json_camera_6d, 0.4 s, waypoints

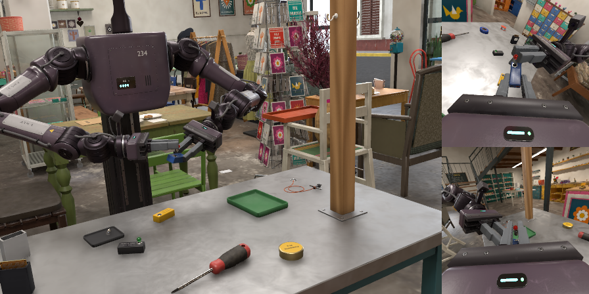R -127 -7 1193, 100 -4 2, 4 28 -96, 10. L -110 21 1237, -58 56 -59, -81 -40 43, 24. Camera 1337, -7 -97 -25
{"right": {"position": [-0.127, -0.007, 1.193], "rotation": [-0.036, -0.959, -0.283, 0.036, 0.281, -0.959], "gripper": 0.010}, "left": {"position": [-0.110, 0.021, 1.237], "rotation": [-0.004, -0.728, -0.686, -0.812, -0.399, 0.427], "gripper": 0.024}}

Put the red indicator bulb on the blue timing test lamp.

{"right": {"position": [-0.131, 0.003, 1.195], "rotation": [-0.036, -0.959, -0.283, 0.036, 0.281, -0.959], "gripper": 0.009}, "left": {"position": [-0.110, 0.021, 1.237], "rotation": [-0.004, -0.728, -0.686, -0.812, -0.398, 0.427], "gripper": 0.000}}
